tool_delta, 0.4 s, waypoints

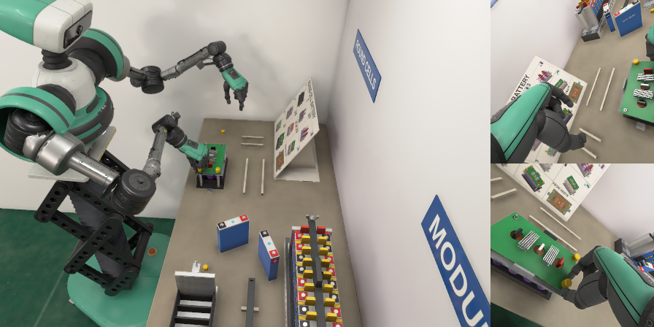R -157 882 1003, 1 100 1, 100 -1 -7, 9, tips 16 29 125, 16 62 126, 6 45 62, -10 43 56, -22 42 51. L -32 745 1229, 2 100 2, -71 0 70, 34, tips 15 -14 124, 15 -82 126, 7 -43 74, -10 -40 66, -21 -39 59. Base. Camera 1785, 1 65 76, 100 -1 0

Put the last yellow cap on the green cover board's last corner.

R490502474501500500512t499492500i499510499m500498508r500498507l501497506 L480556577500501464485t500491499i500511499m500499500r500500500l500500500 B500500500
